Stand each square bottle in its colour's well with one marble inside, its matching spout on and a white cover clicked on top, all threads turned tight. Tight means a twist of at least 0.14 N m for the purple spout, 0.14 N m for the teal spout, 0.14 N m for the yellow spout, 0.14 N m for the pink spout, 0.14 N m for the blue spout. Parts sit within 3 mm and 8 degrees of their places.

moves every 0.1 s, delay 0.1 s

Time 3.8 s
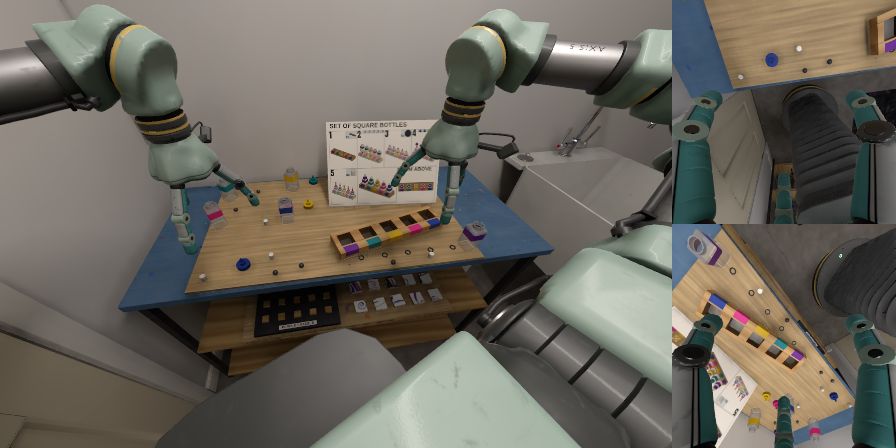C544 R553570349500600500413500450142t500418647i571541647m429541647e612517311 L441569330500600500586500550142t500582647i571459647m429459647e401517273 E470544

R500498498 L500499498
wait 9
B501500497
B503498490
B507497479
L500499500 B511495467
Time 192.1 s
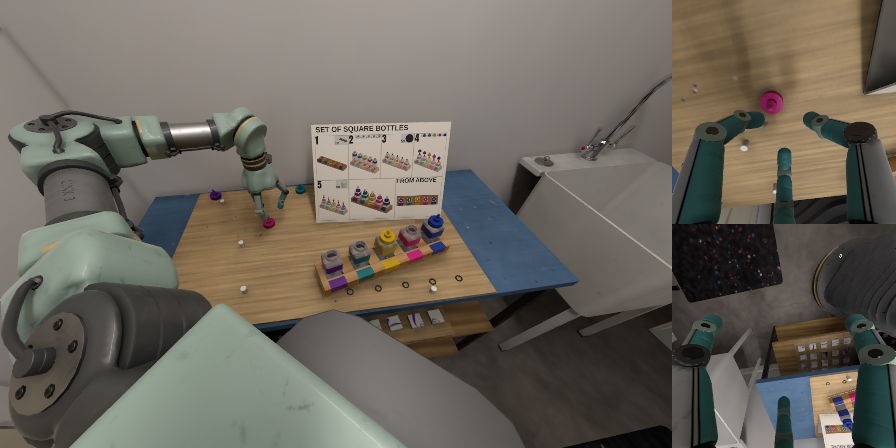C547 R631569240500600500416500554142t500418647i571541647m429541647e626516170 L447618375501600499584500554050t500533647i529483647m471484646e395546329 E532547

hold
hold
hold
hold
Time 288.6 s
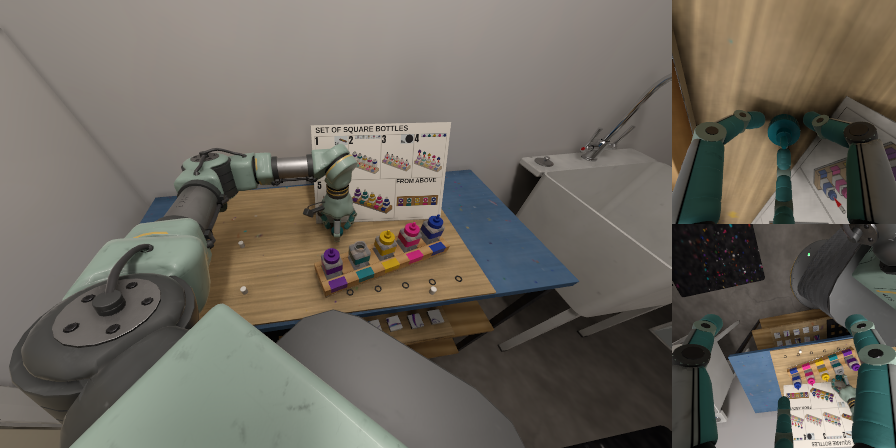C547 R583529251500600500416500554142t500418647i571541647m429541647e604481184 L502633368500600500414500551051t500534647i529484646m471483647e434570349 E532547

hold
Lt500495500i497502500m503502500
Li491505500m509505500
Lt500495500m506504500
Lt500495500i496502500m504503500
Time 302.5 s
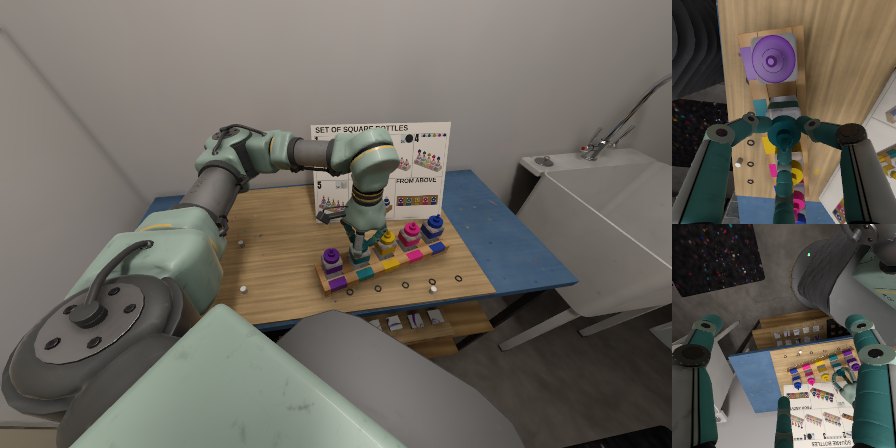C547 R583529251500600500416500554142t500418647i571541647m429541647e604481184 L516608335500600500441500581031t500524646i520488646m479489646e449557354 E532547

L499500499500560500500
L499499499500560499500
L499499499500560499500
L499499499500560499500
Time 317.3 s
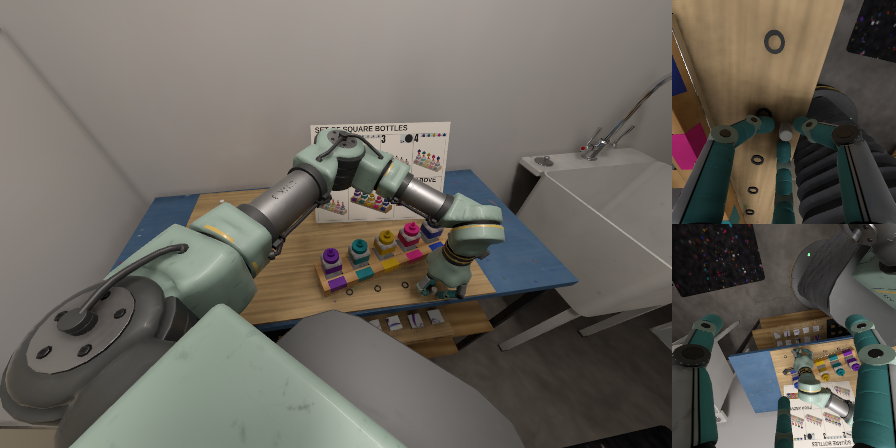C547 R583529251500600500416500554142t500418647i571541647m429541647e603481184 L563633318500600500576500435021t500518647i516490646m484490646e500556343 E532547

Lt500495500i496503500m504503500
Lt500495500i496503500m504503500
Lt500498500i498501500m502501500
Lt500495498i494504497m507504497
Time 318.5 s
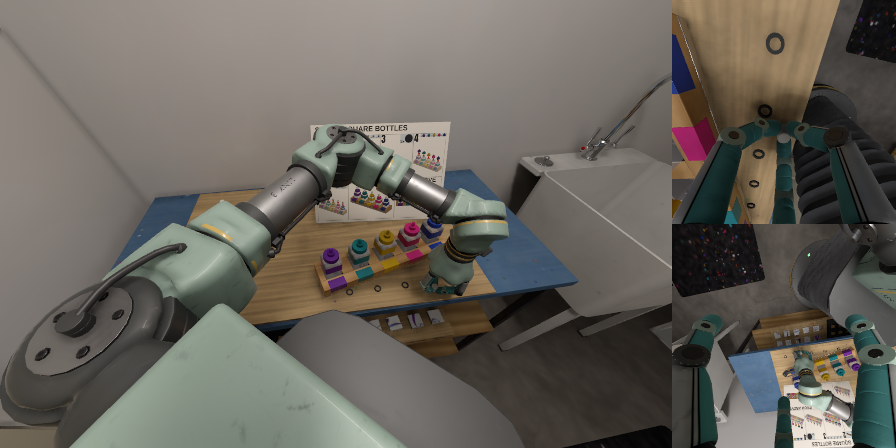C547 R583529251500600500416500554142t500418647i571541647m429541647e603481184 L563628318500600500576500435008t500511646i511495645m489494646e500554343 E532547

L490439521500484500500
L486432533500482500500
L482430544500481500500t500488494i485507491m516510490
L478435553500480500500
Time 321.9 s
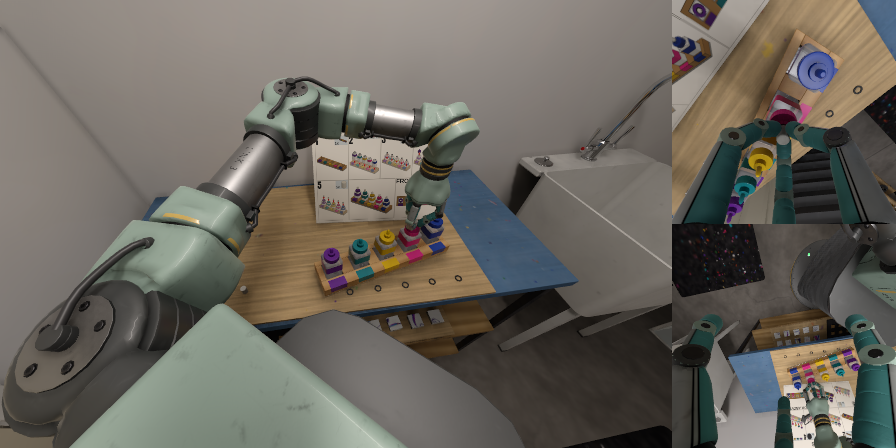C547 R583529251500600500416500554142t500418647i571541647m429541647e604481185 L552604349500600500598500481008t500511645i510494645m488493645e482538350 E532547

L499503499t500501500i501500500m499500500
Lt500502500i502499500m498499500
L498500499t500503500i503498500m498498500
L498490499t500504500i503498500m497498500
L498478499t500507501i506496501m495497501e499492499
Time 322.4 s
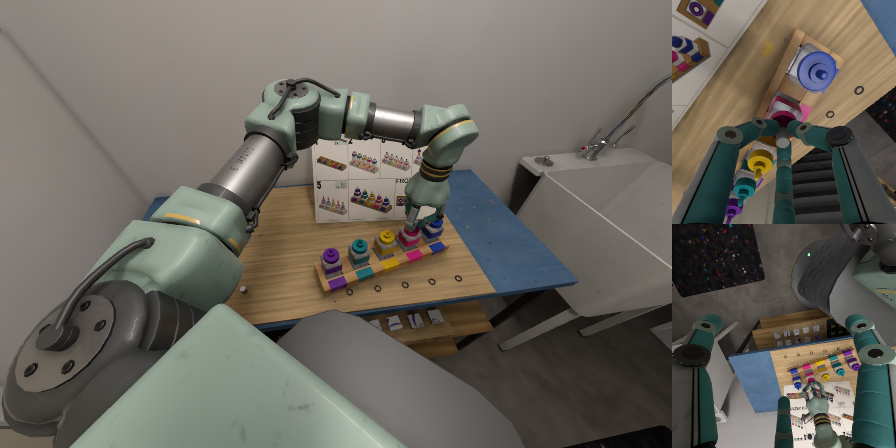C547 R583529251500600500416500554142t500418647i571541647m429541647e603481184 L552605349500600499598500481014t500514645i513492645m486492645e482538350 E532547

L495468500t500507501
L489463503t500505501
L470465510i502499501
L450471517
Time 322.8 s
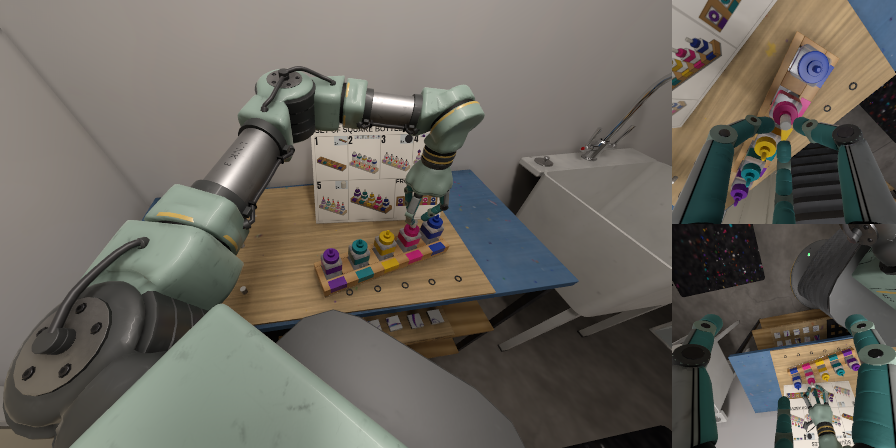C547 R583530251500600500416500554142t500418647i571541647m429541647e604481184 L550596349500600500598500481026t500521646i518489646m482489646e480534350 E532547

L431480523
L421486526
L416492527t500501500
L415496528
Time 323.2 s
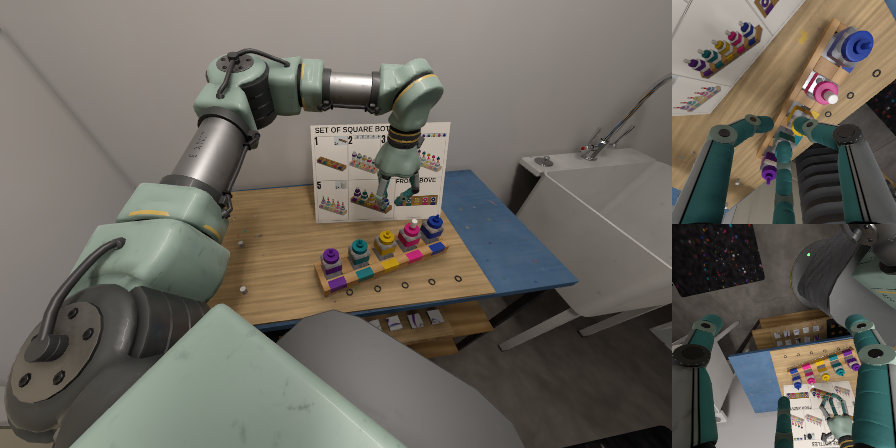C547 R583530251500600500416500554142t500418647i571541647m429541647e604481184 L527590357500600500598500481027t500521646i519489647m481489646e457529351 E532547

L415500528
L416503527
L416506527
L417509527
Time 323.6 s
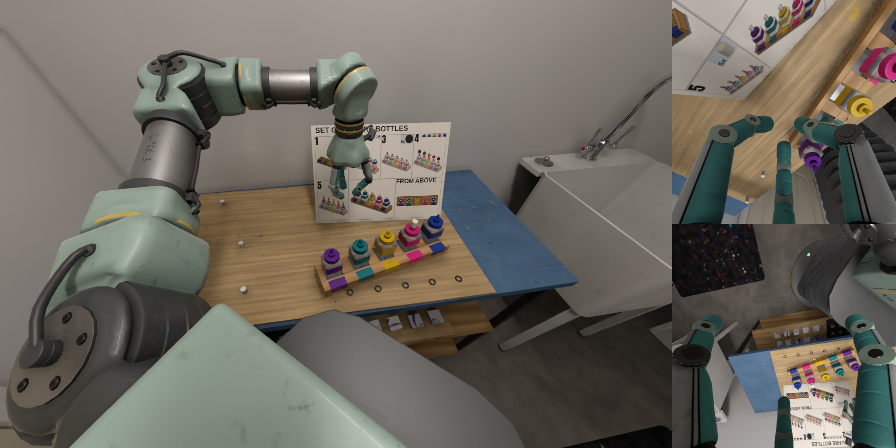C547 R583530251500600500416500554142t500418647i571541647m429541647e604481184 L505590365500600500598500481028t500522646i519489647m481489646e439530349 E532547

L417512527
L417514527
L417516527
L418517527
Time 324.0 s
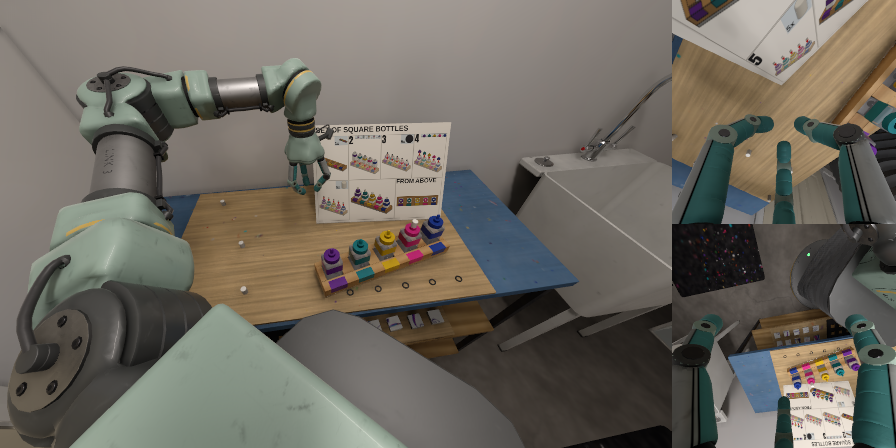C547 R583530251500600500416500554142t500418647i571541647m429541647e604481184 L476595375500600499598500481028t500522646i519489647m481489646e414536341 E532547

L418519526
L419519526
L419520526
L419521526
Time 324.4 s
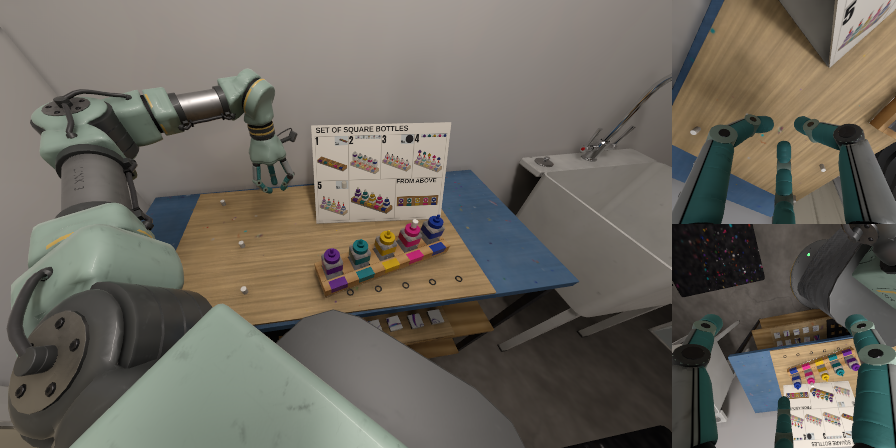C547 R583529251500600500416500554142t500418647i571541647m429541647e604481184 L451601384500600499598499481028t500522646i519489647m481489646e401541334 E532547

L419523526
L420524526
L420525526
L421526526
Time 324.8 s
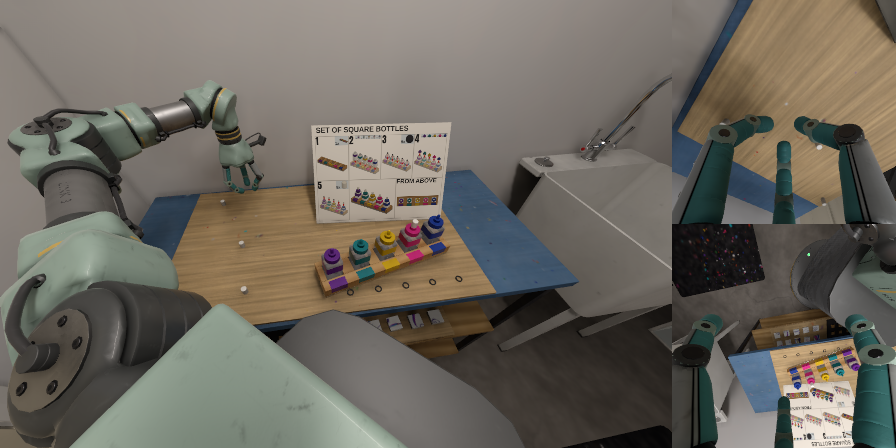C547 R583529251500600500416500554142t500418647i571541647m429541647e605481184 L426609393500600499598499481028t500522646i519489647m481489646e396546329 E532547

L423528525
L429530523
L445533517
L464533511
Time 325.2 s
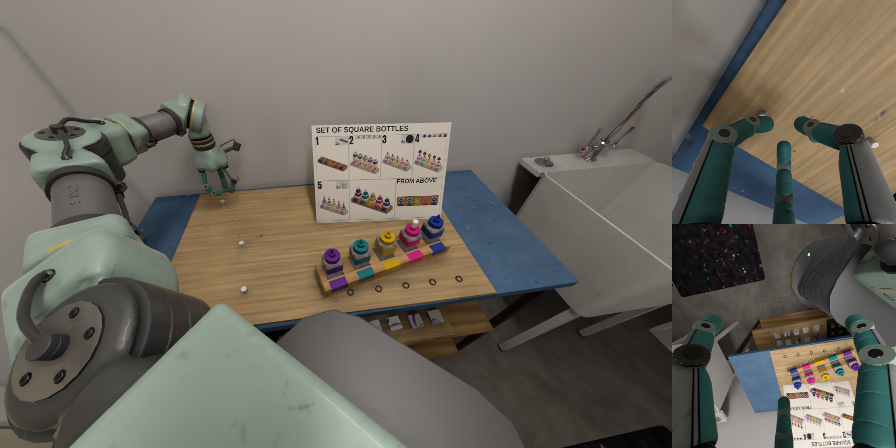C547 R583529251500600500416500554142t500418647i571541647m429541647e605481184 L403618400500600499598499481028t500522646i519489647m481489646e398549331 E532547

L481525505
hold
hold
hold
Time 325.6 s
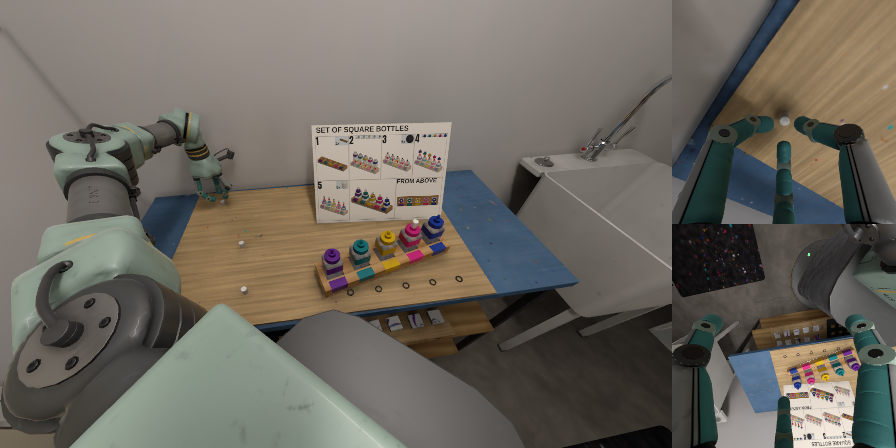C547 R583530251500600500416500554142t500418647i571541647m429541647e605481184 L398625402500600499598500481028t500522646i519489647m481489646e400551333 E532547

hold
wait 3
L502498498
L502497497
L502497497
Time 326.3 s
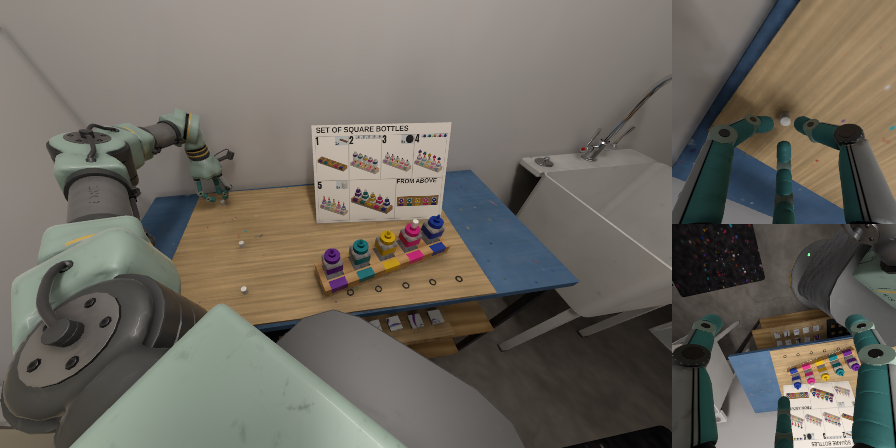C547 R583530251500600500416500554142t500418647i571541647m429541647e605481184 L399625402500600499598500481028t500522646i519489647m481489646e399551333 E532547

hold
L501498498
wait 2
L501504499501500500500
L502510500
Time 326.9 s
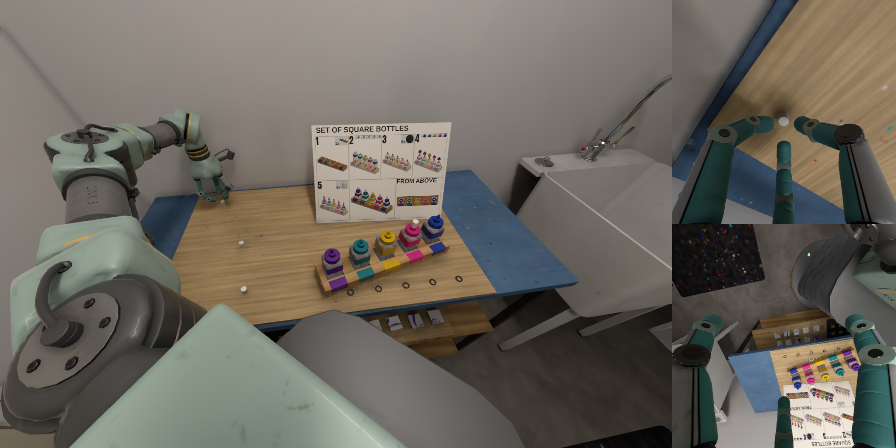C547 R583530251500600500416500554142t500418647i571541647m429541647e605481184 L399625401500600499598500481028t500522646i519489647m481489646e399551333 E532547

L501516500
L501518500
L501516499
L501511499
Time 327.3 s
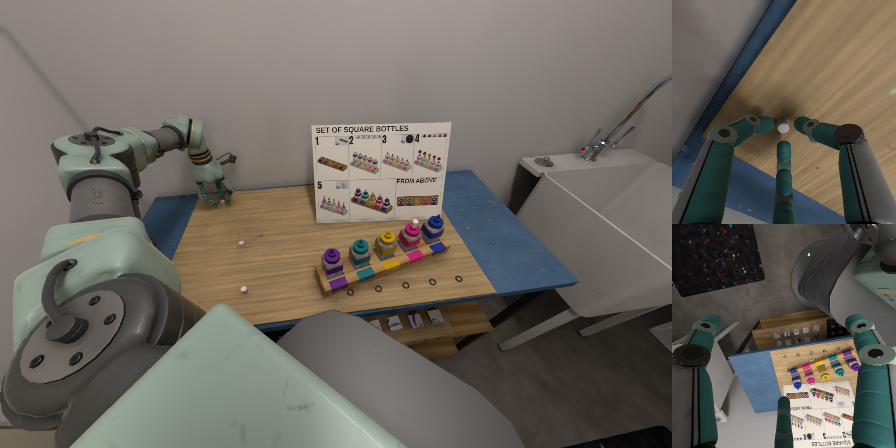C547 R583530251500600500416500554142t500418647i571541647m429541647e605481184 L399629402500600500598500481028t500522646i519489647m481489646e400553333 E532547

L501506499
hold
hold
L500498498
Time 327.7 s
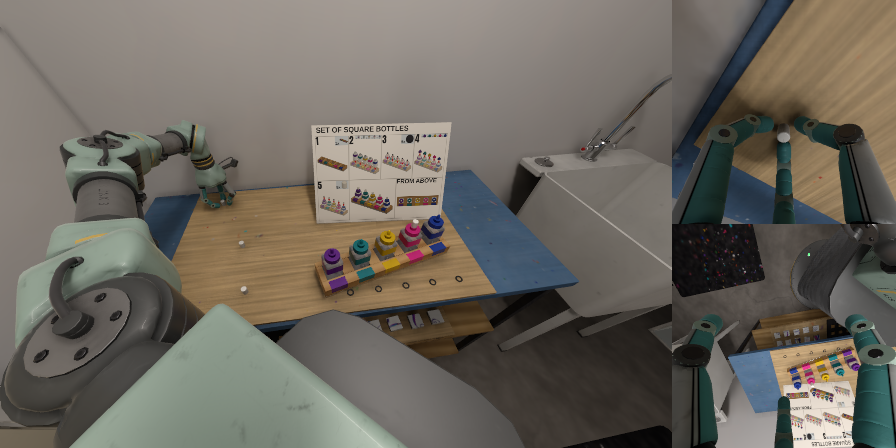C547 R583530251500600500416500554142t500418647i571541647m429541647e605481184 L399633402500600500598500481028t500522646i519489647m481489646e401554334 E532547

hold
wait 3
Lt500493500i496503500m504502500
Lt500490500
Lt500496500i496503500m504502500
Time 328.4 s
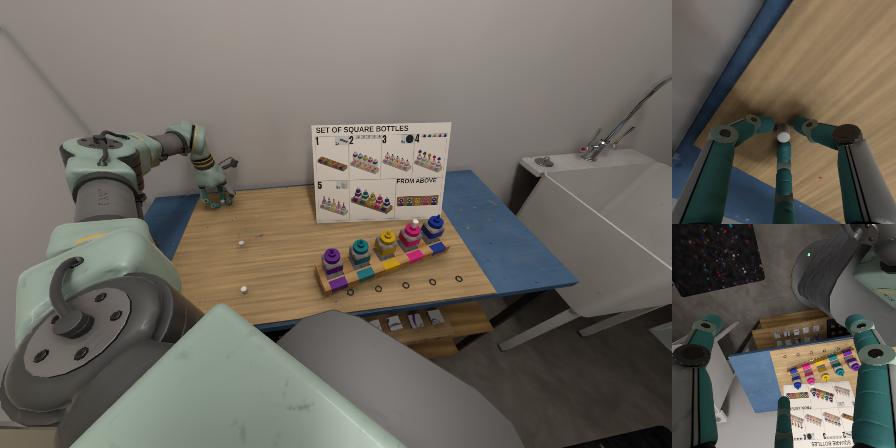C547 R583530251500600500416500554142t500418647i571541647m429541647e605481184 L399633402500600500598500481020t500517646i517491647m484490647e401554334 E532547

Lt500496500i495502500m504503500
Li495502500m504503500
Lt500498500i497501499m502502499
Lt500491496i489507494m511506494
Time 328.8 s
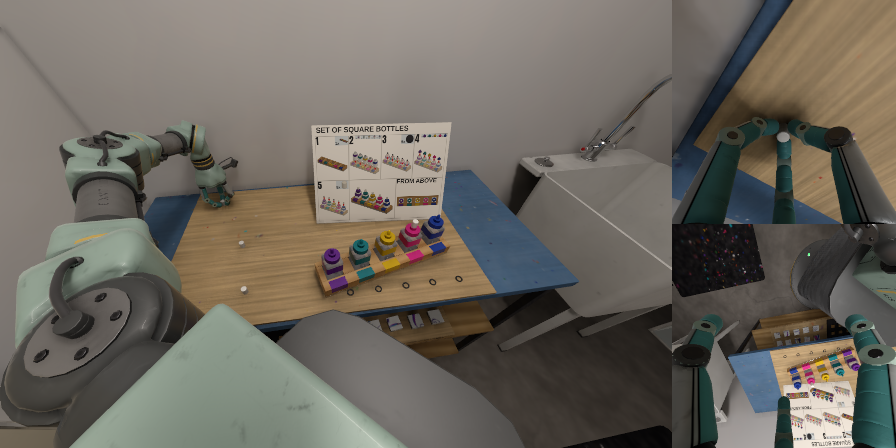C547 R583530251500600500416500554142t500418647i571541647m429541647e605481184 L399633402500600500598500481012t500514647i513492647m487493647e401554334 E532547

Lt500485492i482511488m518510488
Lt500485492i481511488m519510488
Lt500487493m516509490
L501493499i482510489
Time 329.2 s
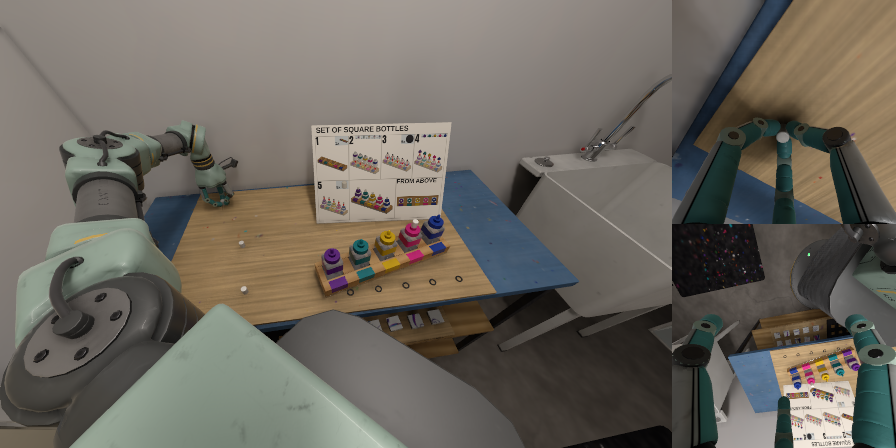C547 R583530251500600500416500554142t500418647i571541647m429541647e605481184 L399633402500600500598500481008t500511645i512493646m489494645e401554334 E532547

L501484499m515508491
L504472498i483510489
Re500500502 L510463496e494484495
L524459491500499500500
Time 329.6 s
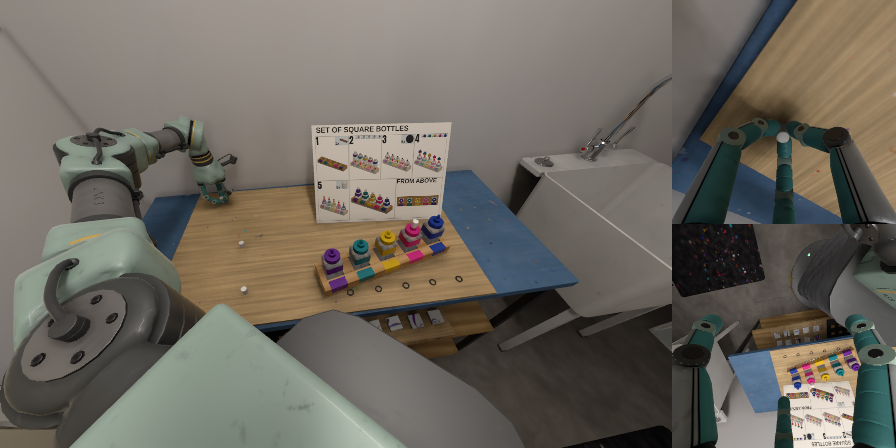C547 R583529251500600500416500554142t500418647i571541647m429541647e605481184 L400627402500600500598500481008t500511645i512493646m489494645e399552333 E532547

L543459486500498500500
L561463481500496500500t500488493m515507491
L573466478500496500500
L578469476500495500500
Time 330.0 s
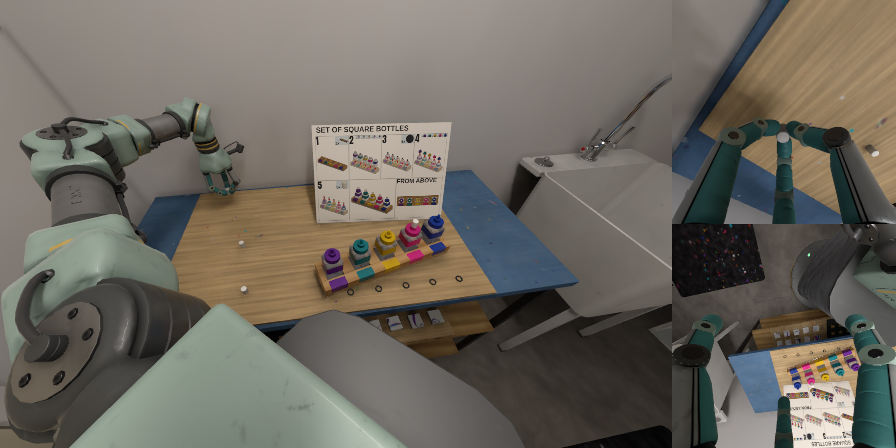C547 R583529251500600500416500554142t500418647i571541647m429541647e605481184 L413617398500600501599500483008t500511645i512493646m489494645e397548330 E532547

L580471476500496500500
L581473476500496500500t500488493i482511488m516508491
L581474476499496499500e524484518
L582475475499496499500
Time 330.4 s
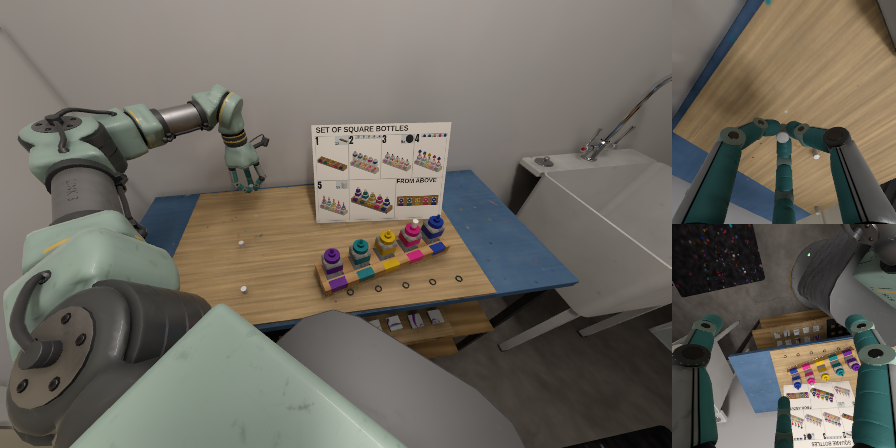C547 R583529251500600500416500554142t500418647i571541647m429541647e604481184 L440607391499600501599501489008t500511645i512494646m489494645e400544333 E532547

L582475475499496499500
L582477475500496500500
L582477476500496500500
L583479476500496500500
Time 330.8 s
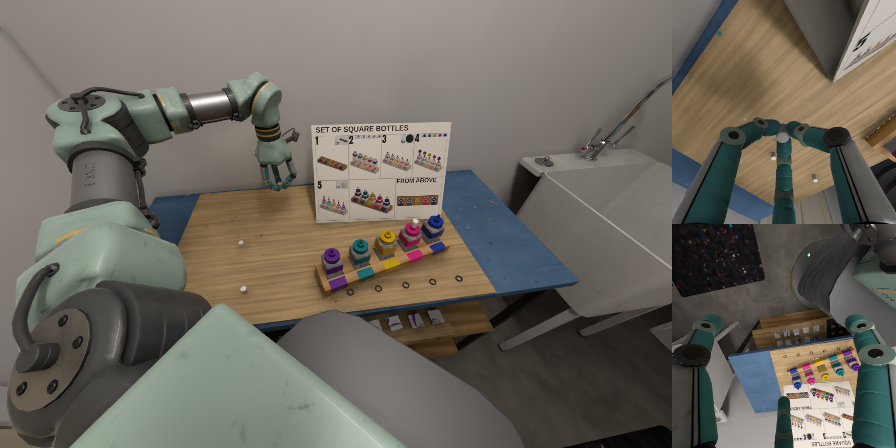C547 R583529251500600500416500554142t500418647i571541647m429541647e604481184 L466600384500600501600500493008t500511645i512494646m489494645e411538340 E532547

L583479476500496500500
L583481476500496500500
L583481476500496499500
L584483476500496499500
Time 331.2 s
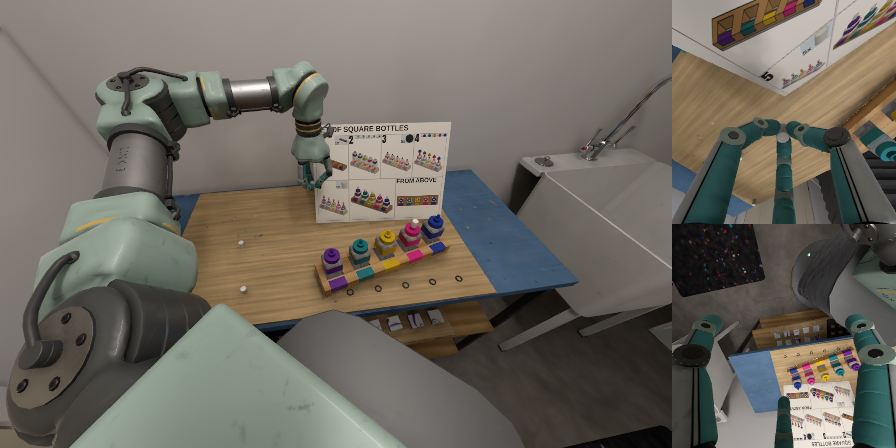C547 R583529251500600500416500554142t500418647i571541647m429541647e604481184 L491594377499600501600501497008t500511645i512494646m489494645e428534347 E532547

L584485476500495499500
L584487476
L584489476500495499500
L584492475500496500500
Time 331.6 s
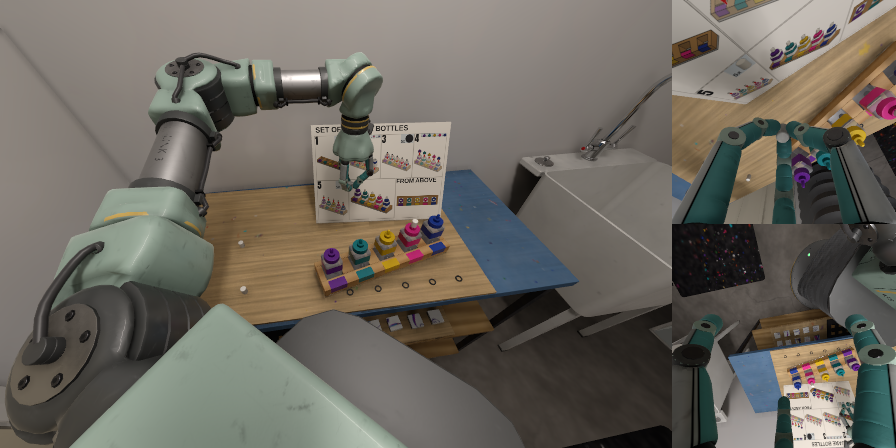C547 R583529251500600500416500554142t500418647i571541647m429541647e604481184 L517590370500600501600500502008t500511645i512494646m489494645e449531351 E532547

L584494475500495500500
L584497475500495500500i481510488m515507491
L584500475500495499500
L583504475500495499500
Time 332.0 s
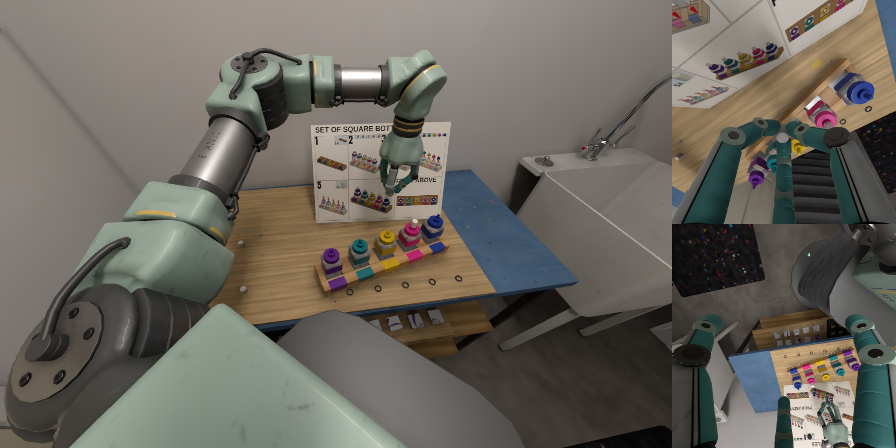C547 R583529251500600500416500554142t500418647i571541647m429541647e604481184 L543589363499600500600501507008t500511645i512493646m489494645e475530350 E532547

L580508476500495499500
L568515479501495499500
L549523485501494499500
L528523491501495499500
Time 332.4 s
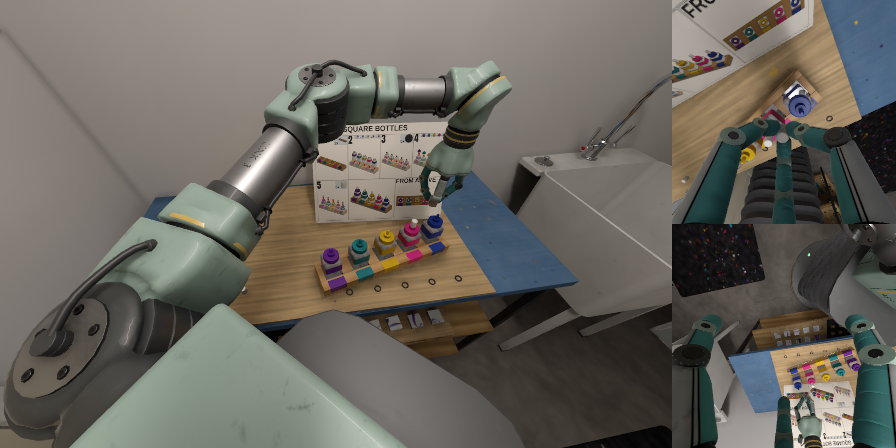C547 R583529251500600500416500554142t500418647i571541647m429541647e603481184 L566593356499600500599501513008t500511645i512493646m489494645e497533343 E532547

L512517496
hold
hold
hold
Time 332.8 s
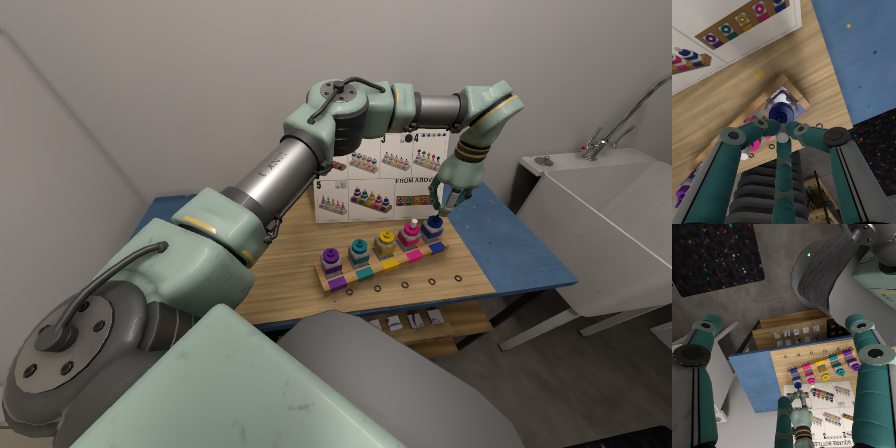C547 R583529251500600500416500554142t500418647i571541647m429541647e603481184 L570598355500600500599500516008t500511645i512493646m489494645e500536342 E532547

hold
hold
hold
L497499500
L496499501
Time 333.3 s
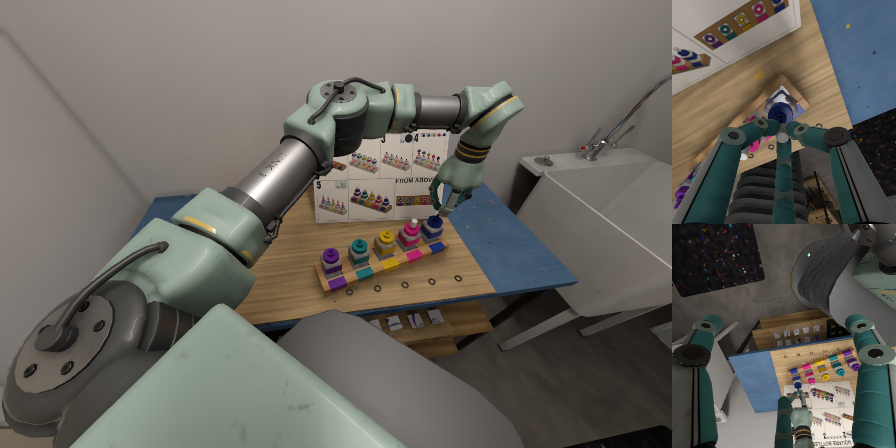C547 R583529251500600500416500554142t500418647i571541647m429541647e603481184 L570598355500600500599500516008t500511645i512493646m489494645e500536342 E532547

L496499501
Lt501487493i480510487
hold
L498499499
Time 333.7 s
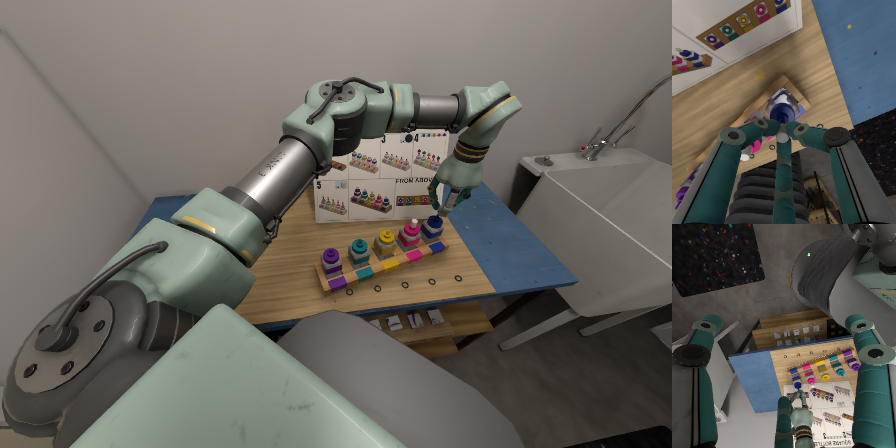C547 R583529251500600500416500554142t500418647i571541647m429541647e603481184 L569598356500600500599500516008t500511645i511493646m489494645e500536342 E532547

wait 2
L498499500
L497500501t501488493i481511487
L497502501499500500500
L498505501
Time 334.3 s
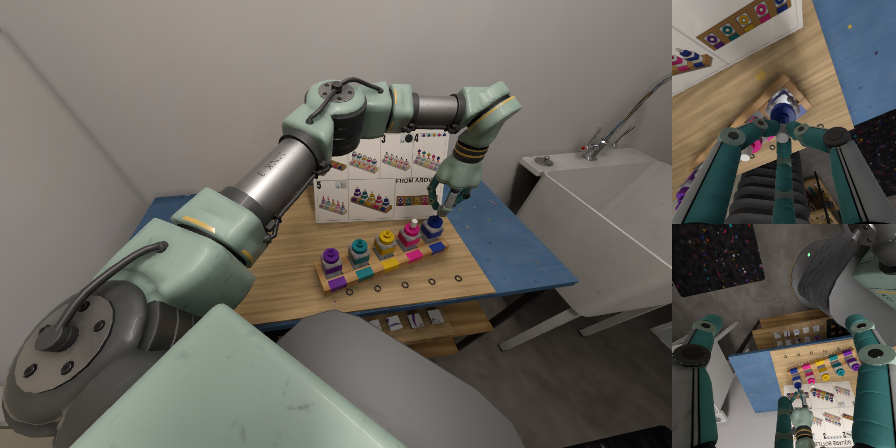C547 R583529251500600500416500554142t500418647i571541647m429541647e603481184 L569598356500600500599500516008t500511645i511493646m489494645e499537342 E532547

L498507500
L499509499
L498509499
L498509499
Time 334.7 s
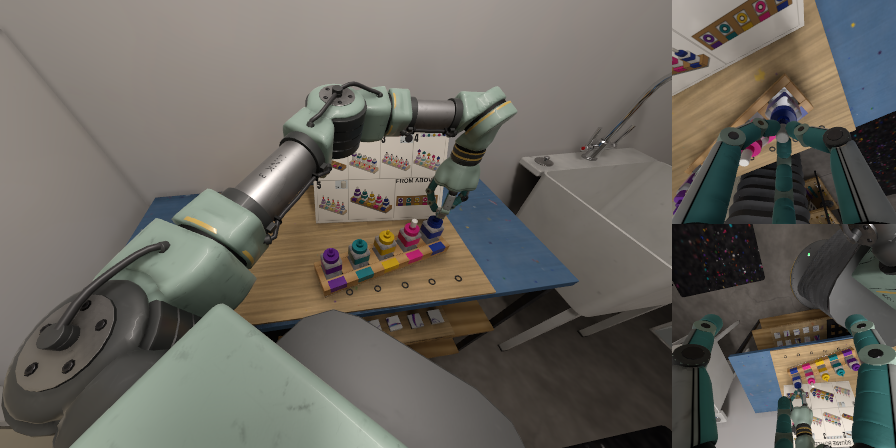C547 R583529251500600500416500554142t500418647i571541647m429541647e603481184 L569601356500600500599500516008t500511645i511493646m489494645e500538343 E532547

L498508500
L498507500
L499506500
L498506499t501487493i480511486m517507490
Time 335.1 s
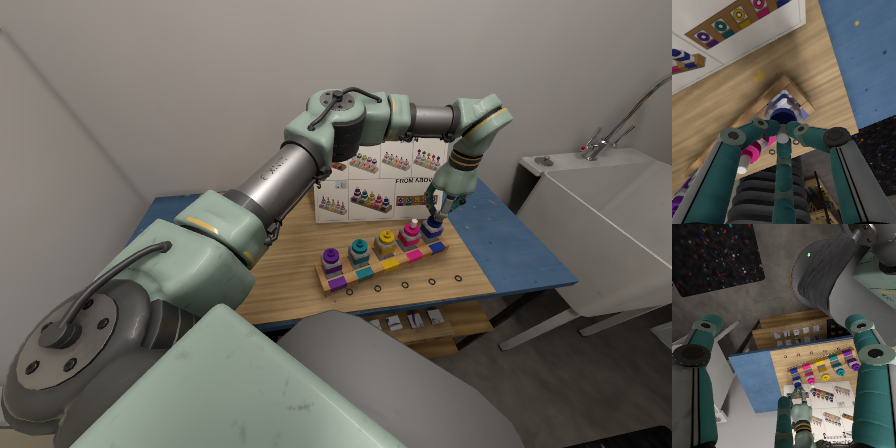C547 R583529251500600500416500554142t500418647i571541647m429541647e603481184 L569603356500600500599500516008t500511645i511493646m489494645e500540343 E532547

L498506499
L498506500t501486493i479512486m518508490
L498505500500500500500t501486492i479512485m519508489
Lt501486492
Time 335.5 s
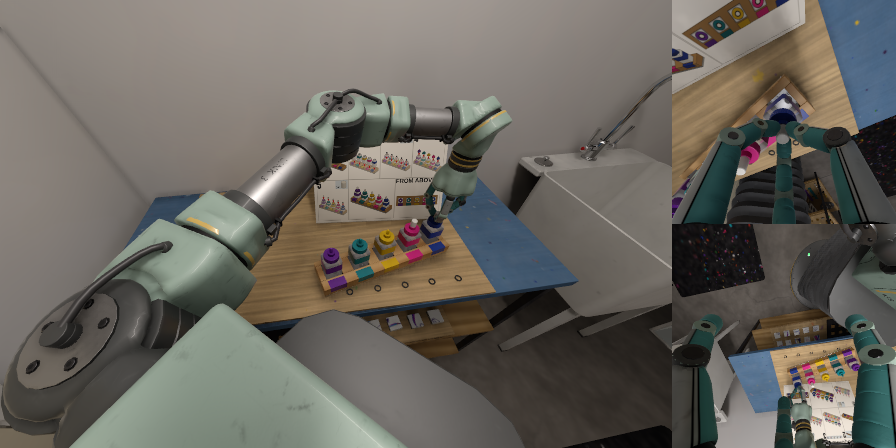C547 R583529251500600500416500554142t500418647i571541647m429541647e604481185 L569604357500600500599500516008t500511645i511493645m489494645e500540343 E532547

Lt501486492
hold
Lt501485492i478513485m520508488
Lt501489494i483510490m515506492
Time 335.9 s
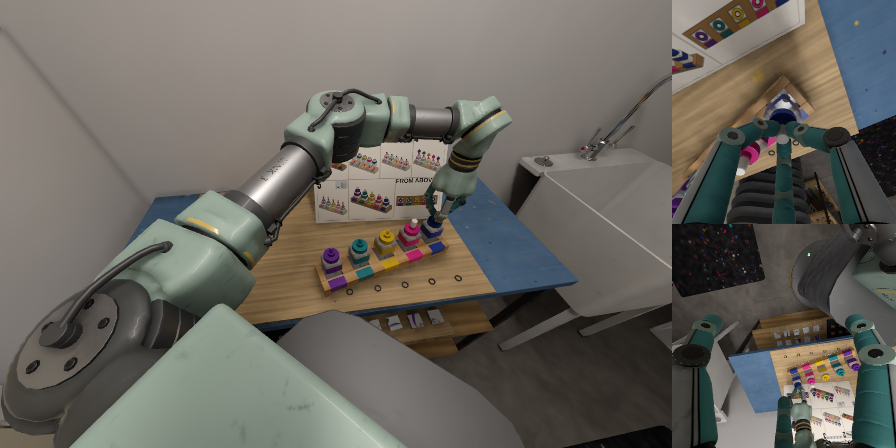C547 R583529251500600500416500554142t500418647i571541647m429541647e604481185 L569604356500600500599500516008t500510645i511493645m489494645e500540343 E532547

Lt500496498i494504497m505502498
L498503500t500501500i501500500m499500500
L498502500t500502500i502499500m498499500
L498500500t500503500i502499500m498498500
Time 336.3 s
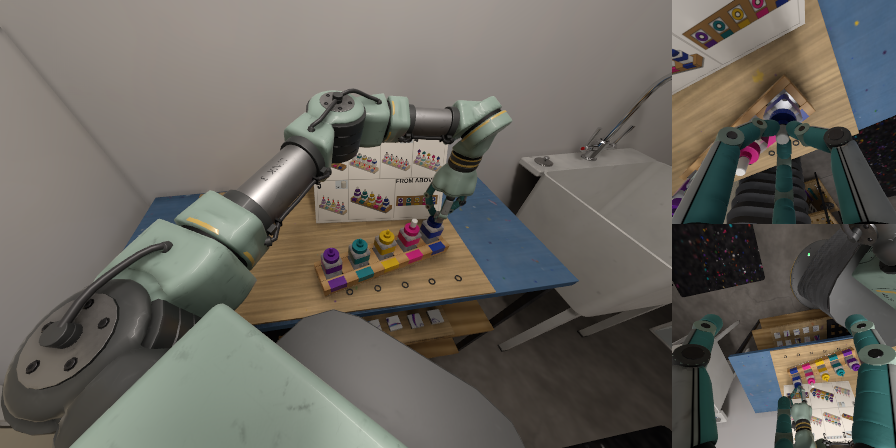C547 R583529251500600500416500554142t500418647i571541647m429541647e604481185 L569604356500600500599500516011t500512645i512492645m488493646e500540343 E532547

L498490500t500504500i503498500m497498500
L498480499t500507501i506497501m495496501
L499471499t500507501i505498501m495497501
L499469499t500505501
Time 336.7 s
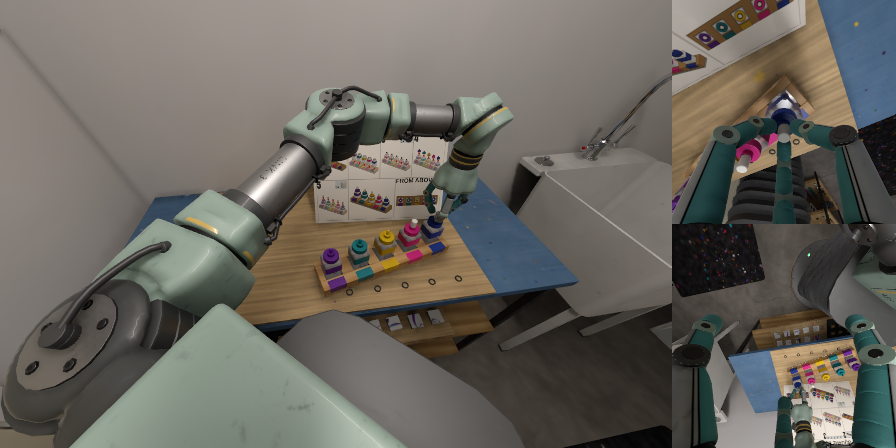C547 R583529251500600500416500554142t500418647i571541647m429541647e603481184 L569600356500600500599500516023t500519646i517490646m483490646e499538342 E532547

L499476499
hold
hold
Lt500501500
